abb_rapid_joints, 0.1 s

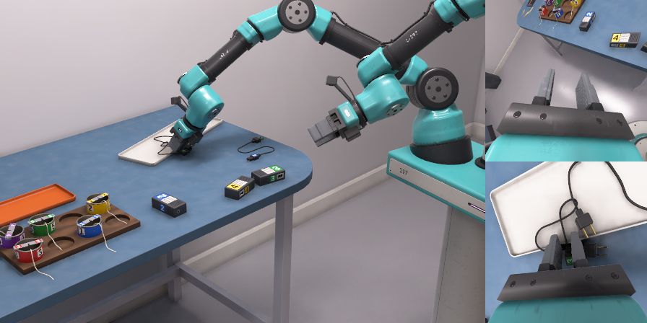R joints 29 46 74 110 -34 91, 671 -624 29, 28 -51 -81, -93 -35 -10, 18. L joints -33 32 116 35 -25 96, 598 -46 242, 77 -41 -49, -63 -53 -57, 39. Camera 1596 1137 875, -50 -76 -41, -83 55 0
T_ROB_R: MoveAbsJ [29.3,46.3,74.3,110.0,-33.9,91.1], vmax, fine, tool0;
T_ROB_R: g_MoveTo 18.5;
T_ROB_L: MoveAbsJ [-33.0,32.4,116.4,34.9,-25.0,95.8], vmax, fine, tool0;
T_ROB_L: g_MoveTo 38.9;

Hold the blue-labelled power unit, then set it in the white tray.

T_ROB_R: MoveAbsJ [29.3,46.4,74.2,109.9,-33.9,91.2], vmax, fine, tool0;
T_ROB_R: g_MoveTo 0.5;
